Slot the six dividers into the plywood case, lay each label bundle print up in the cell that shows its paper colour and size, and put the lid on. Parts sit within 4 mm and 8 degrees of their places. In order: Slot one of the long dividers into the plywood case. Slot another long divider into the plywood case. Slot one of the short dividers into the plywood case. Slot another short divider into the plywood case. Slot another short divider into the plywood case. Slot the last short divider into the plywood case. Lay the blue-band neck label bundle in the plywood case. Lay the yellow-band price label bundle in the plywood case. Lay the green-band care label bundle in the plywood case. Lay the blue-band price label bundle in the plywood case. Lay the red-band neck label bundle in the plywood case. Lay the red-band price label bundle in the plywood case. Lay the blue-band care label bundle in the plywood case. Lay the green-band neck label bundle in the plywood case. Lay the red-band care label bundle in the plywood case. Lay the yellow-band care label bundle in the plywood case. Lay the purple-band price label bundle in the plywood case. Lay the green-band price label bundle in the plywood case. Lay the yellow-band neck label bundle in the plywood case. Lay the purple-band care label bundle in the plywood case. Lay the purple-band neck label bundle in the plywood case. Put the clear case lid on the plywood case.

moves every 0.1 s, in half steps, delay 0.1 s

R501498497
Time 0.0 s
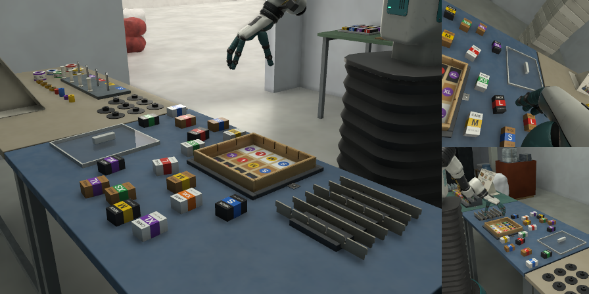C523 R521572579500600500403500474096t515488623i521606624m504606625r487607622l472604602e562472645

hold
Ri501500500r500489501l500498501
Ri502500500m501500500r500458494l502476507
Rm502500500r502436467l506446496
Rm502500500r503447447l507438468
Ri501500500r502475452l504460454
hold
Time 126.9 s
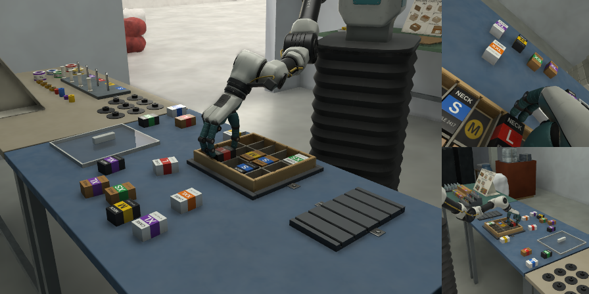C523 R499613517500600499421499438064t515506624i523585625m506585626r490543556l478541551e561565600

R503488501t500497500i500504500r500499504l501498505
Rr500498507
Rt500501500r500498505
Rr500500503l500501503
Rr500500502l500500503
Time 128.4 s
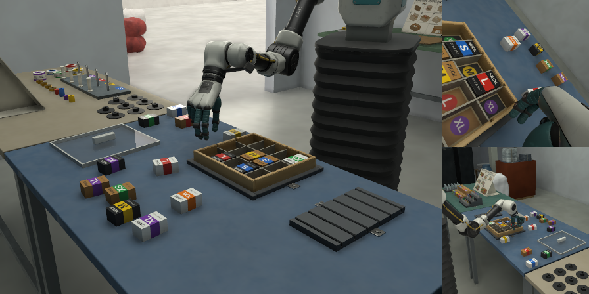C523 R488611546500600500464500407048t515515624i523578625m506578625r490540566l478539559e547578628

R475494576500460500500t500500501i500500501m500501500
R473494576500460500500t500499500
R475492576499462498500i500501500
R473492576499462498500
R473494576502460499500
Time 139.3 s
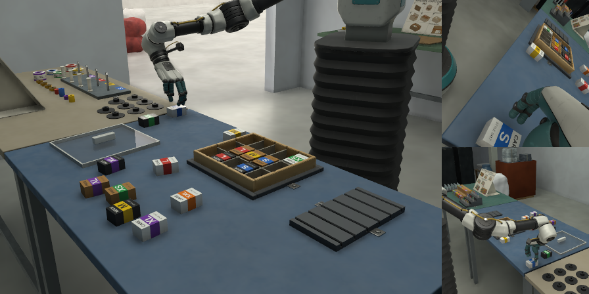C523 R457617634500600499562499421048t515515625i524579626m507578625r490540566l478540559e512549677

R504522499
hold
hold
hold
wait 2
R506494500
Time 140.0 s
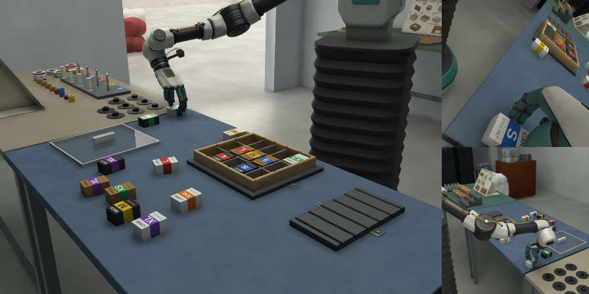C523 R457621634500600499562499421048t515515625i524579626m507578625r490540566l478540559e512551675

hold
hold
hold
Rt500505500i500494500m500495500
hold
Rt500505500i500493500
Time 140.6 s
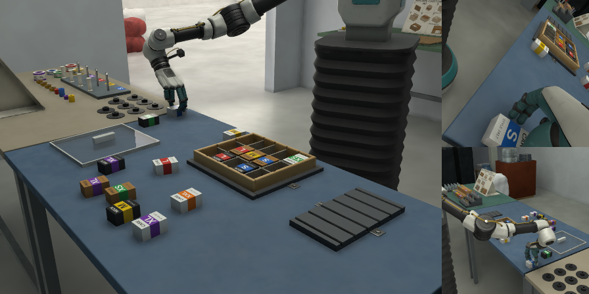C523 R457620634500600499562500421041t515519625i524574626m507575625r490540566l478540559e512551675

Rt500505500i500493500m500495501
Ri500493500m500495501
Rt500499500i499498500m500495500
Rt500502499i499496499m500499499
Rt501509498i499495498m499497498r500500499l501500499
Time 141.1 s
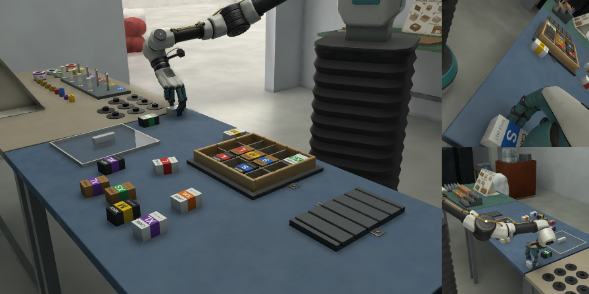C523 R457620634500600499562499421036t515519625i524569626m507570626r490540566l478540559e512550675

Rt501516497i499493498m499496498r500500497l501500497
Rt501518496i499492498m500494498
R504490500r500500497
R504458500t501516497i499491498r500500497l500500498
R508426493l501500498
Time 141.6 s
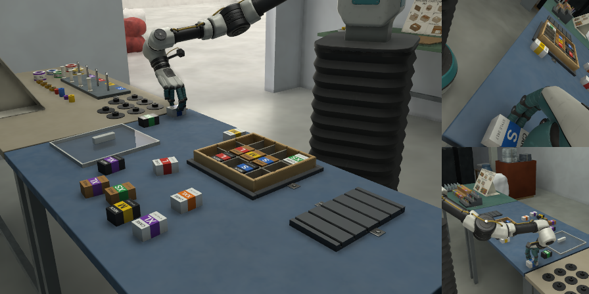C523 R457618634500600499562499421033t515521624i524569626m507570625r490540562l479540556e512549677

R528420466501500502500r500500497l501501498
R552438435r500500497l500501498
R572464413
R575482405t502515497m499494498r500501498l500500498
R576496401
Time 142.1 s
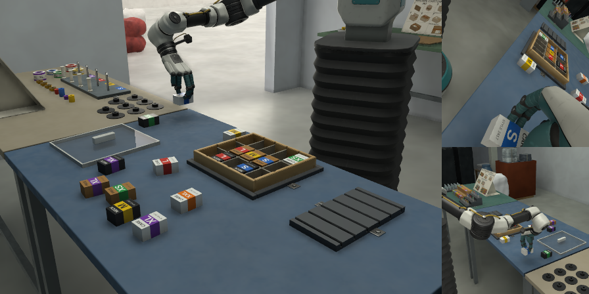C523 R469606619499600500562501422033t515521624i524569626m507570625r491540558l479541553e512544685

R574498401l500501498
R574498401r499501499
R574496401
R576496401
R576496401r500501499
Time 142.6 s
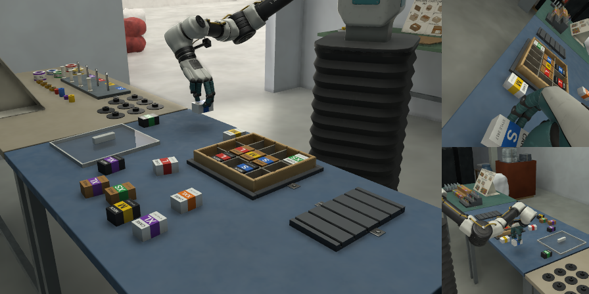C523 R485606596500600500562500421033t515521624i524569626m506570625r490541557l478542551e517557677

R576496401
R574496403
R574498403
R574498403
R574496403
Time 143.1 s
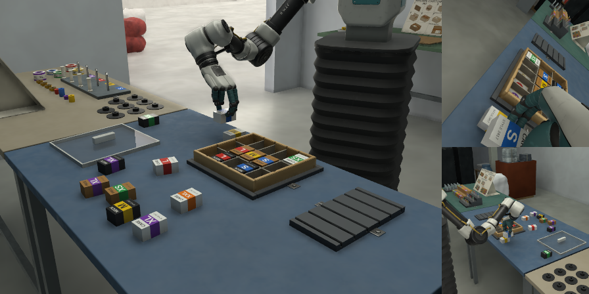C523 R504606569500600500562500421033t515521624i524569626m506570625r490542556l478542551e533576648

R574496403
R574496403
R574496403
R574496403
R573496404
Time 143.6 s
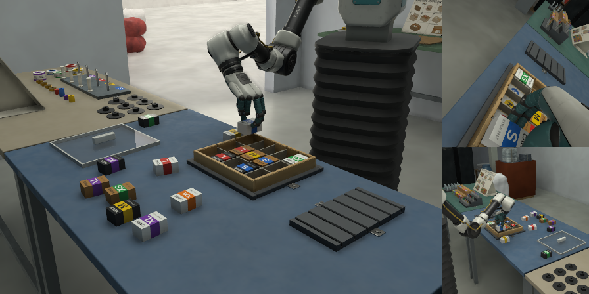C523 R522606545500600500562500421033t515521624i524569626m506570625r490542556l478542551e551577622

R574496403
R573498406
R565504417
R553508433
R533506462
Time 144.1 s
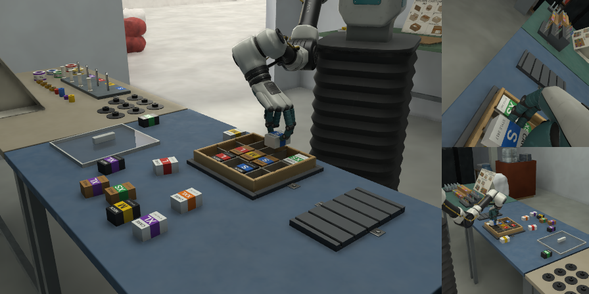C523 R538608523500600500562500421033t515521624i524569626m506570625r490542556l478542551e564570604

R514500486
R503498501
hold
hold
hold
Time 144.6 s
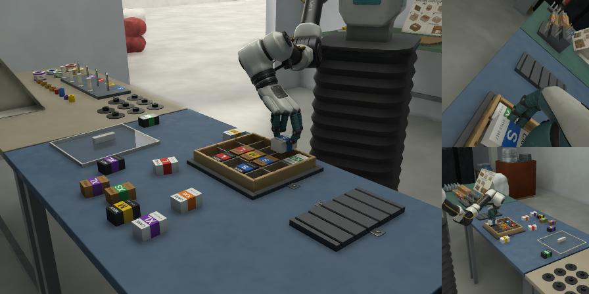C523 R540608521500600500562500421033t515521624i524569626m506570625r490542556l478542551e565569603

hold
R502498499
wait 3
R503498501500502500500
R503504501501504497500t500516497m500494499r500501499
R503518501
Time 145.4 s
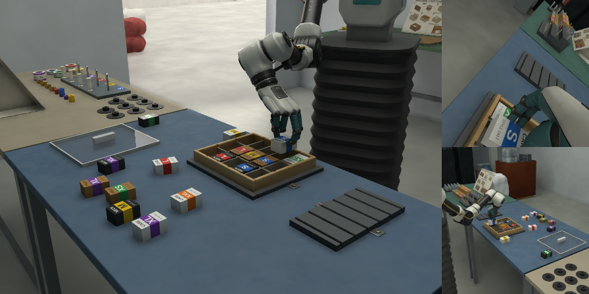C523 R539609520500600500561500421033t515521624i524569626m506570625r490542556l478542551e565569603

R503528501
R503530501
R503524501
R503514501
Rt503515497m500493498
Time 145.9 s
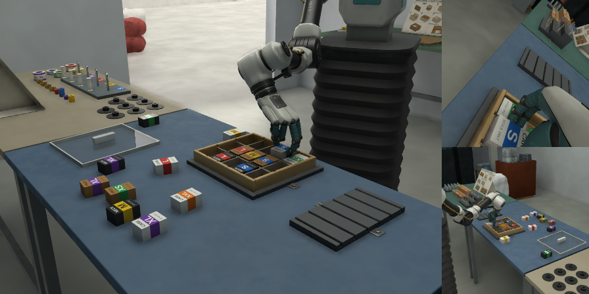C523 R540616520501600500560500420033t513522624i524569626m506570626r490543556l478542551e565569604

hold
hold
R503494501t501508499i500495499m500497499
R503492501t499500500i500499500m500501500
R503488501t499498500i500502500m500503500
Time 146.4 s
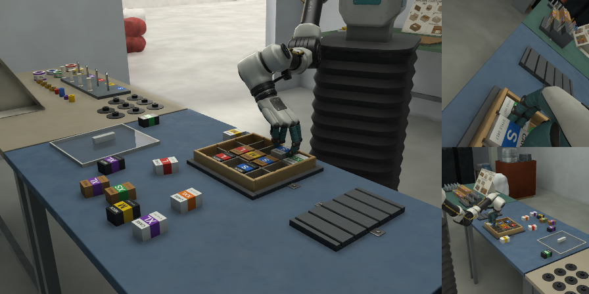C523 R540616520501600500560500420034t515521625i524569626m507570626r490543556l478542551e565569604

R499484503500502500500t499496500i500505500m500505500
R483470517500510500500t500491500i500512500m500511500r500499502l500499501
R460458536500520500500t501483500i500520500m500517500r500498506l501497503
R437464558500530500500t501487500i500515500r500499504l501498505
R420480571500536500500r500497504
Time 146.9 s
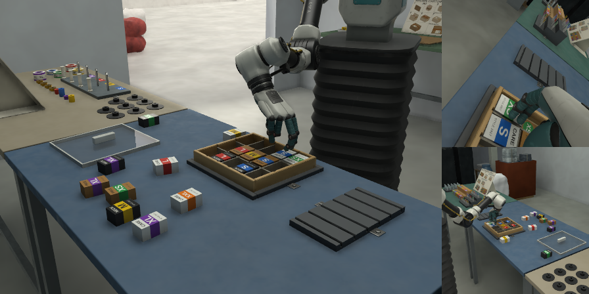C523 R534610525501600500553499415062t514508625i524585626m507585626r490541559l479540553e562573610

R410494579501540502500r500499505l500500502
R408496578500540500500l500500502
R410498577500540500500
R411496577500538500500r500500502l500500502
R412496578501538502500r500500501l500500502
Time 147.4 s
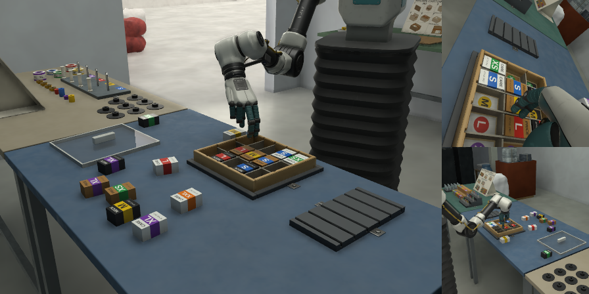C523 R511609544501600499521499402071t515504625i524589626m507590626r490540565l479539557e550580630

R410496579501538502500
R410498579500540500500l500500502
R410498577500540500500
R410496577500540500500
R410496579501538502500
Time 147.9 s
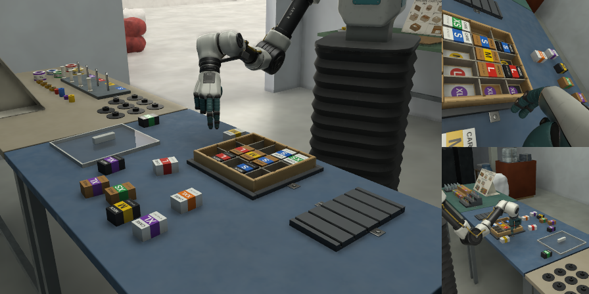C523 R491609562500600499491499400071t515504625i524589626m507590626r490540566l478539560e539579647

R410496579501538502500
R412496578500540500500
R411496577500540500500
R410496577501540502500
R408496578501540502500
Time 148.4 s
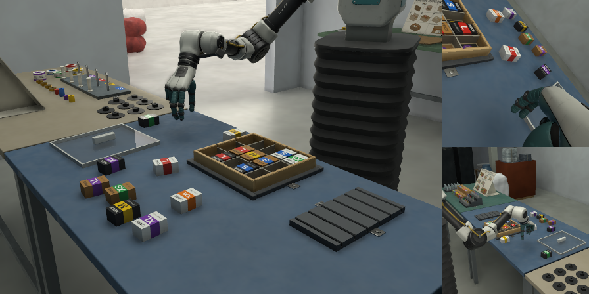C523 R468608581500600499458500409071t515504625i524589626m507590626r490540566l478539560e527572665

R411496577501538502500
R411498577500538500500
R411498577500538500500
R421504569501534502500
R436508557503526501500
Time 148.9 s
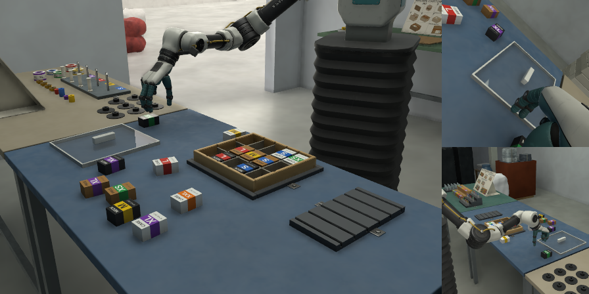C523 R445608601500600499431500428071t515504625i524589626m507590626r490540566l478539560e520562674

R463506533503514501500
R487500511501506502500
hold
hold
hold
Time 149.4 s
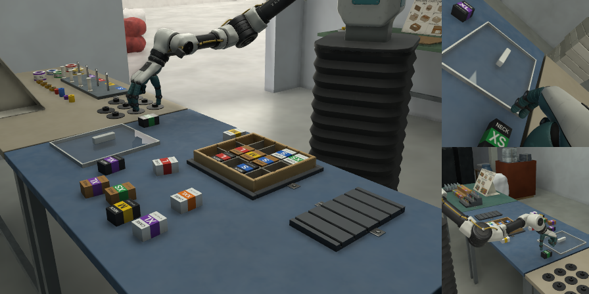C523 R436610609500600500422500437071t515504625i524589626m507590626r490540566l478539560e519560674

R504520499
R503542497
R503552497
R501540497
R503522501
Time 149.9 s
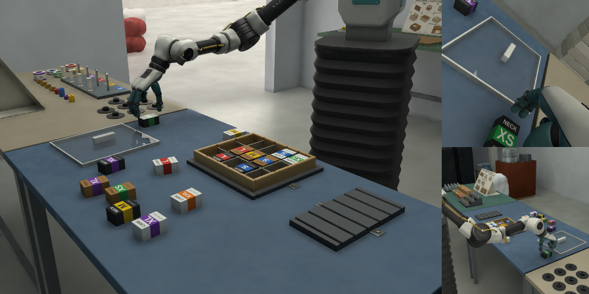C523 R436618608500600500422500437071t515504625i524589626m507590626r490540566l478539560e521564670

R504506500
hold
hold
hold
Rt500504500i500497500m500495500
hold
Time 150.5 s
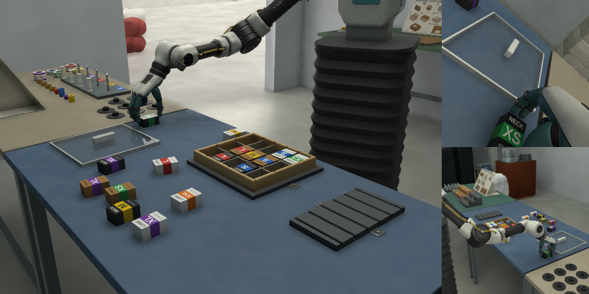C523 R436620608500600500422500437071t515504625i524589626m507589626r490540566l478539560e521565669

Ri500497500m500495500
Rt500503500i500497500m500495500
Rt500503500i500496500m500495500
Rt500503500m500495500
Rt500503500i500496500m500498500
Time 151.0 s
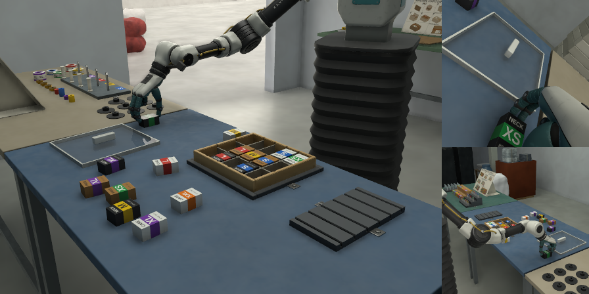C523 R436620608500600500422500437059t515508625i524584626m507582626r490540566l478539560e521565669

Rt500499500i500495500m500500499
hold
Rt500501500i499500500m500498500
Rt501508500i499499500m500496500r500501499l501500499
Rt501514499i499496499m500493499r500500497l501500497
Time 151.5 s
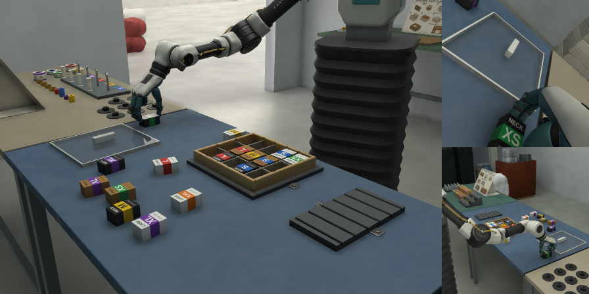C523 R436620608500600500422500437058t515507625i524581626m507581625r490540566l478539560e521565669

Rt501516499i500494499m500493498
Ri500493499r500500497
R502476499t500515498i500492499m499491498r500500497l501500497
R504440499
R513414484500504500500r500500497
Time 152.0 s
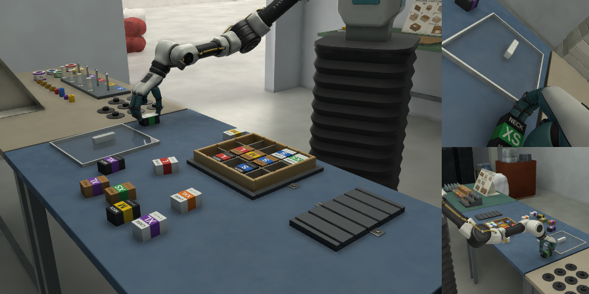C523 R436616608500600500422500437055t515510624i524580625m506580625r491540561l479539555e520563671

R529412457500514500500r500500497l500500498
R545434427499522498500
R556462406499526498500t501516499m500492499r499501498l500500498
R563486395500526500500
R564496392500526500500
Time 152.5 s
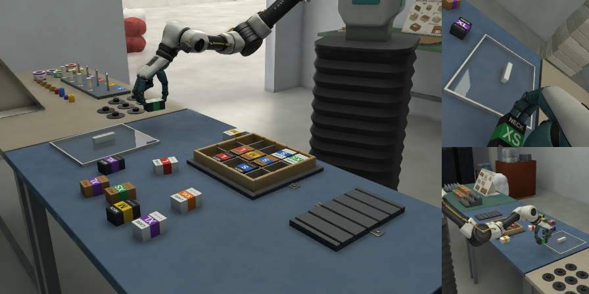C523 R446603591500600500413500451055t515510624i524580625m506580625r490540558l479539553e524569659

R565498394500526500500r500501499l500501499
R565496394500526500500
R565496396501526502500
R565496396501526502500t500516499r500501499l500501499
R561496402500524500500
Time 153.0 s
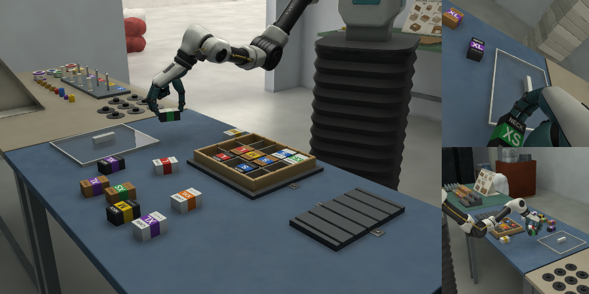C523 R462603564500600500404500473055t515510624i524580625m506580625r490541557l478540552e540574628

R555494413500520500500
R539496438500514500500r499502499l500501500
R521496471
hold
R503496503
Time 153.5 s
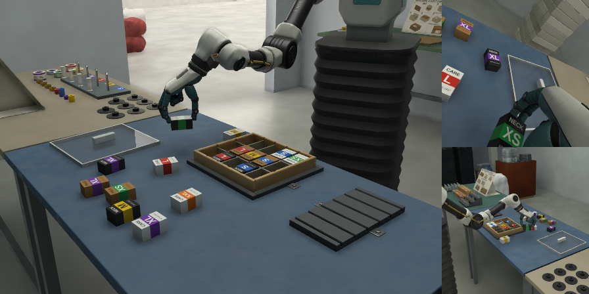C523 R469603551500600500402500483055t514510624i524580625m506580625r490543556l478542551e546570615

hold
B500499501
B499497508
B498493520
B498488534
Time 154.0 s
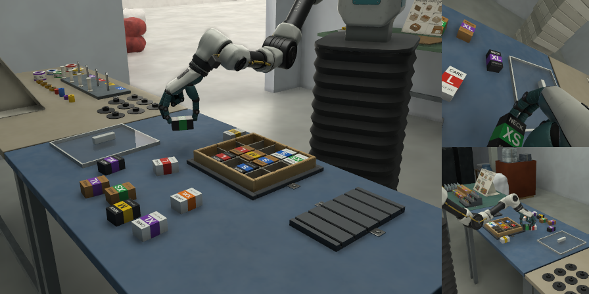C523 R471603547500600500402500480055t514510624i524580625m506580625r489543556l478542551e546570614

R499496503 B497484547
B497480558
B496476567
B496474572
B496474574
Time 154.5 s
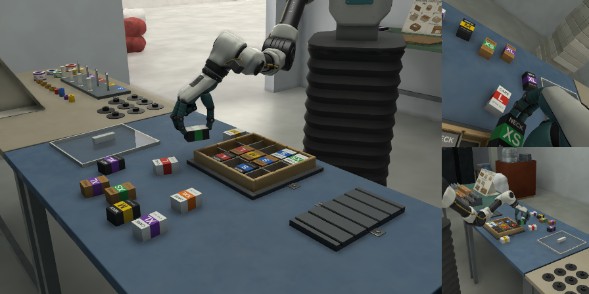C523 R485603523500600500409500459055t514510624i524580625m506580625r489543556l478542551e544570604

B496474574
B496476571
B497478564
B497481554
B498485542
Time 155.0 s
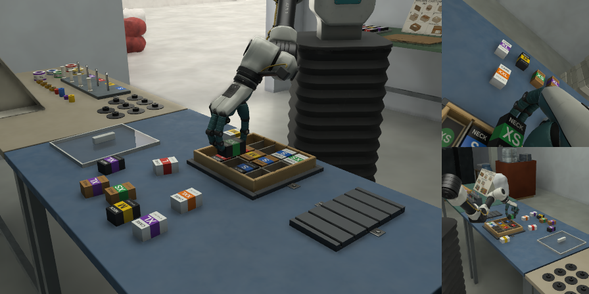C523 R508603499500600500421500438055t514510624i524580625m506580625r489543556l478542551e546570592

B498490530
B499495514
hold
hold
hold
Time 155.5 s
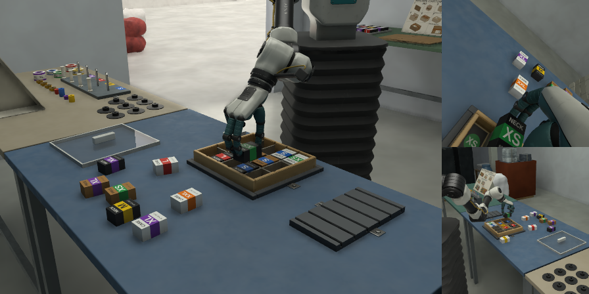C523 R514603495500600500425500434055t514510624i524580625m506580625r489543556l478542551e546570589

Rt502516499m500491498
hold
hold
hold
hold
R515506494500504500500
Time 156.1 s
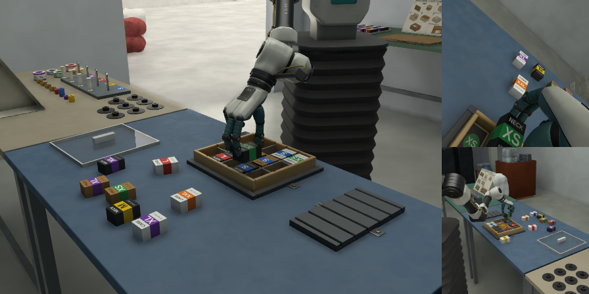C523 R513603495500600500425500434055t515510624i524580625m507580625r489543556l478542551e546570589

R529516487500508500500
R536520482500508500500
R532518483499506503500
R520510490
hold
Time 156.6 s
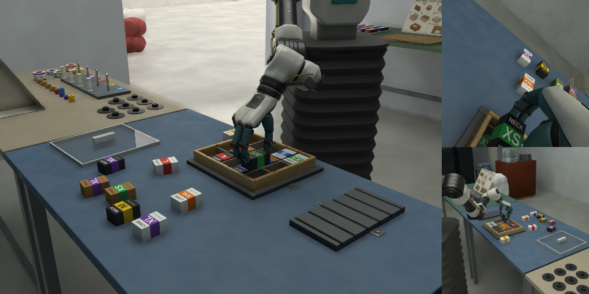C523 R519608491500600500422500438055t515510624i524580625m507580625r489543556l478542551e551567586

hold
hold
R501496504t500516499i499494500
hold
R503498501503500501500
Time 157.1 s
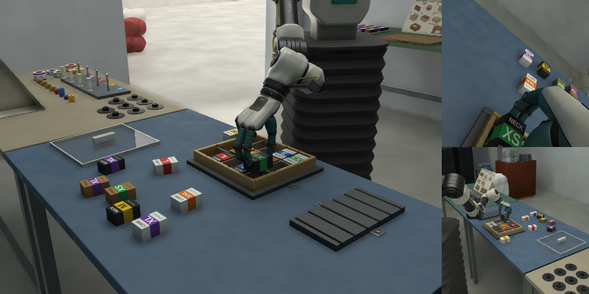C523 R520608491500600499422499438055t515510625i524580625m507580625r489543556l478542551e551567586

R502502499505498502500
R501512497
R502524499
R501526502
R501520504
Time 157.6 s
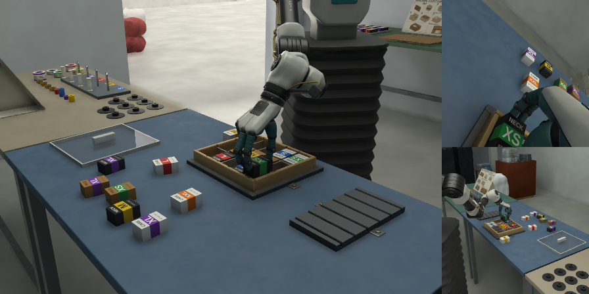C523 R520612490499600502422500437055t515510625i523580626m507580625r489543556l478542551e552566585

hold
hold
hold
hold
Rt499516498i500493499
Rt499508500i500497500m500496499
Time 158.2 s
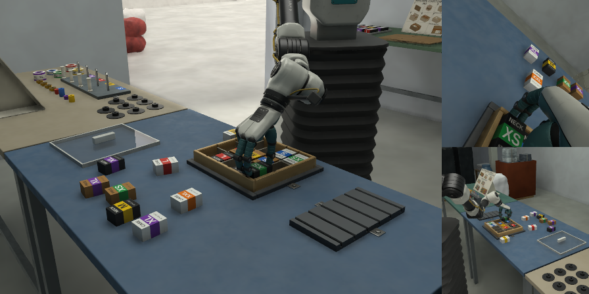C523 R520614490499600502422500437055t515510625i524580626m507580625r489543556l478542551e552566585

R501494502t501500500i499500500m500499500
R501490502t501498500i500503500m500502500
R501486502t501496500i500505500m500504500
R485486510500502500500t500493500i500509500m500510500r500499502l500500501
R455488522500506500500t500495500i500507500r501496504l501498505
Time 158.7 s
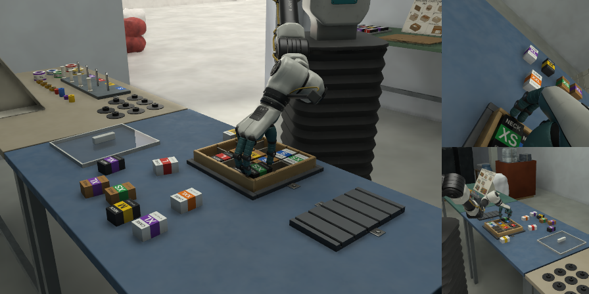C523 R519613491499600502422500438065t515505625i524585626m507584625r489543556l478542551e551566585

R424490536500512500500t500499500m500506500r500499505l500499503
R405490543500514500500m500501500r500499503l501498505
R396490546499516498500r500501505l501499504
R394488547499516498500
R396486546497516499500l501499502
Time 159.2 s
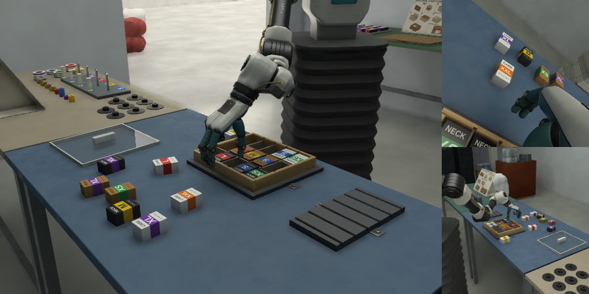C523 R496611500500600501415501447070t515504625i523589626m507590625r490541563l479539558e537570591

R396488546498516501500r500500502l500500501
R396488546498516501500l500500501
R396488546500518500500r500499501
R403492543500516500500r500499501
R414500539500512500500
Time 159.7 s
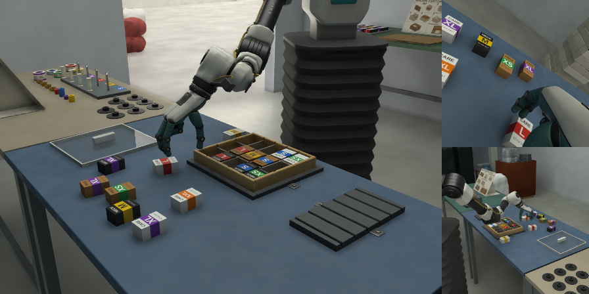C523 R470609511500600501408501460070t515504625i523589626m507590625r490541565l479539559e521568597

R440502529498508501500
R472500515
hold
hold
hold
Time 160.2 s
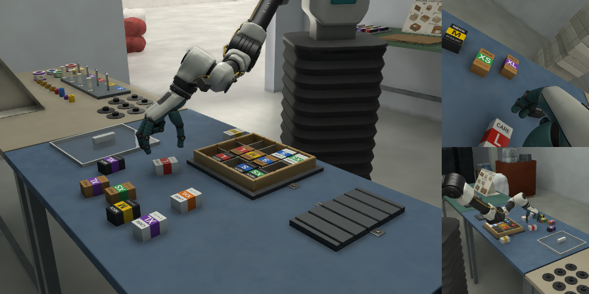C523 R462610515500600500407500463070t515504625i523589626m507590625r490540566l479539559e517567599

R503518501
R503540501
R503550501
R503540501
R503522501
